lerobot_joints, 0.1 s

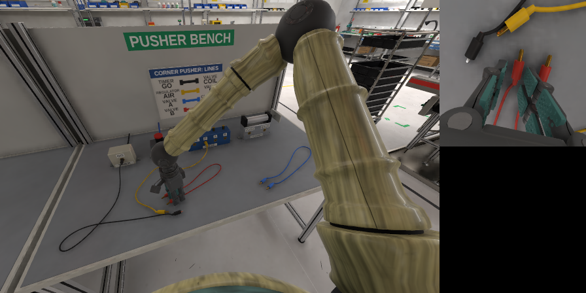R joints 126 12 47 120 -69 -46 -30, 569 48 840, 1 0 -100, 91 42 1, 28. Torso joints 566. Base. Camera 133 -22 1426, 75 -20 -63, -25 -97 0
{"j1.pos": 125.5, "j2.pos": 12.1, "j3.pos": 46.6, "j4.pos": 119.6, "j5.pos": -69.2, "j6.pos": -46.2, "j7.pos": -29.5, "grip.pos": 25, "t1.pos": 566.4, "forward.pos": 0.0, "left.pos": 0.0, "turn_left.pos": 0.0}

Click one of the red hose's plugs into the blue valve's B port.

{"j1.pos": 125.7, "j2.pos": 12.0, "j3.pos": 46.4, "j4.pos": 119.7, "j5.pos": -69.5, "j6.pos": -46.0, "j7.pos": -29.0, "grip.pos": 0, "t1.pos": 566.5, "forward.pos": 0.0, "left.pos": 0.0, "turn_left.pos": 0.0}
